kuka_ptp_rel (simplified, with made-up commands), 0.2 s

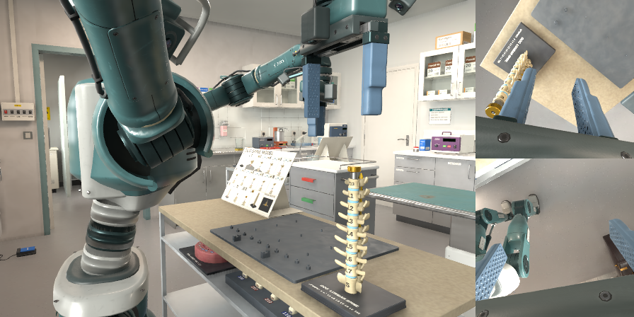R joints 29 121 2 118 -49 104 -155, 257 -384 1255, 0 0 -100, 0 -100 0, 110. L joints 111 6 -82 72 -73 105 -162, 455 -23 1217, 0 0 -100, 79 61 0, 40. Torso joints 453. Base. Camera 3 -739 1233, 32 94 -10, 95 -32 -1

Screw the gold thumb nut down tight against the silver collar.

END
